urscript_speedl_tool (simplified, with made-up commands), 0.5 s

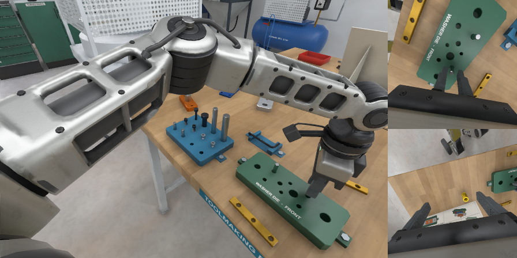R 379 211 -21, 1 100 0, -62 0 79, 110. L 266 364 245, 1 100 -1, 54 0 84, 24. Base. Head 29 39. Camera 427, 0 63 77, 100 0 0

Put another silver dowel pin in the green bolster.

right: speedl(in_tool([0.000, 0.000, 0.000, 0.00, 0.00, 0.00]), a=5)
right: rq_move(0)
left: speedl(in_tool([0.170, 0.006, -0.072, -0.01, 0.02, 0.00]), a=5)
left: rq_move(200)
set_base([0.000, 0.000, 0.000])
set_head([0.00, 0.00])
